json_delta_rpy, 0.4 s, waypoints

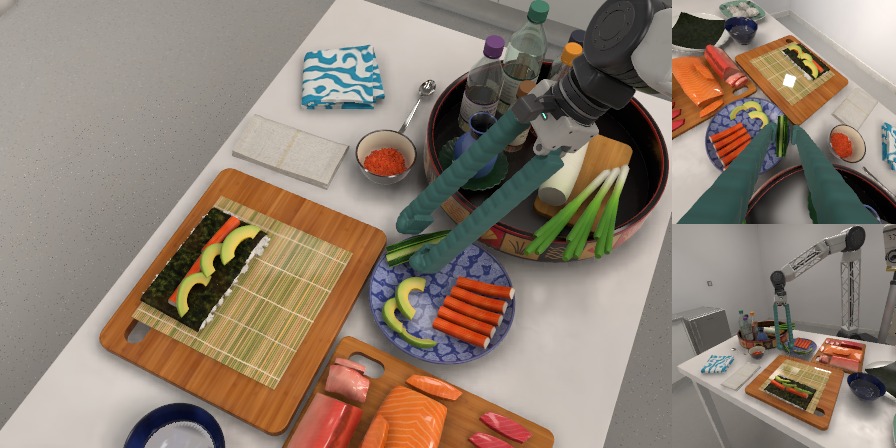R 649 190 46, 8 50 -86, 100 -3 7, 38. Camera 184 472 904, 52 -16 -84, -31 -95 0

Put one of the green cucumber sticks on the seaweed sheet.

{"arm": {"position": {"x": -2.8, "y": -0.9, "z": 17.1}, "rotation": {"roll": 2.7, "pitch": -0.3, "yaw": 0.0}, "grip": 0.17}}
